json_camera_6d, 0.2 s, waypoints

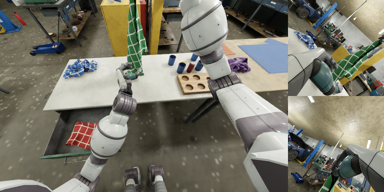R -52 -499 432, -58 -17 80, -41 -79 -46, 0, tips 20 55 153, 33 64 154, 5 64 156. L -57 -163 561, 55 -60 58, 83 46 -31, 51, tips 21 -22 153, 30 -93 155, 6 -93 154. Base. Camera 1444, 0 -55 -84
{"right": {"position": [-0.052, -0.499, 0.432], "rotation": [-0.703, 0.596, -0.388, -0.410, -0.785, -0.464], "gripper": 0.000, "thumb": [0.020, 0.055, 0.153], "index": [0.033, 0.064, 0.154], "middle": [0.005, 0.064, 0.156]}, "left": {"position": [-0.057, -0.163, 0.561], "rotation": [0.085, -0.650, -0.756, 0.831, 0.464, -0.306], "gripper": 0.051, "thumb": [0.021, -0.022, 0.153], "index": [0.030, -0.093, 0.155], "middle": [0.006, -0.093, 0.154]}, "base": [0.000, 0.000, 0.000]}

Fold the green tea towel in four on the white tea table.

{"right": {"position": [-0.021, -0.457, 0.435], "rotation": [-0.702, 0.595, -0.391, -0.412, -0.787, -0.459], "gripper": 0.000, "thumb": [0.025, 0.085, 0.140], "index": [0.029, 0.048, 0.146], "middle": [0.007, 0.051, 0.149]}, "left": {"position": [-0.049, -0.143, 0.578], "rotation": [0.086, -0.651, -0.754, 0.831, 0.464, -0.306], "gripper": 0.051, "thumb": [0.021, -0.022, 0.153], "index": [0.030, -0.094, 0.155], "middle": [0.006, -0.094, 0.154]}, "base": [0.000, 0.001, 0.000]}
